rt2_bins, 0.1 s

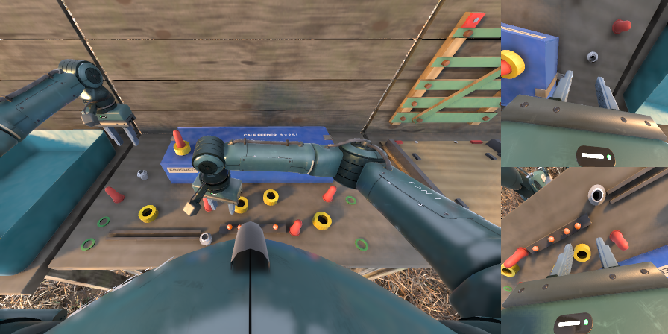R 347 79 117, 0 0 -100, 25 97 0, 44. L 553 416 195, 0 1 -100, 0 100 1, 44. Base. Head 0 48. Camera 108 0 555, 67 0 -74, 0 -100 0

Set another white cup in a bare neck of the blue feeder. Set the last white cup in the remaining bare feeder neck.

0 116 139 124 128 128 130 154 128 134 110 128 128 128 154 128 128 128 128 128
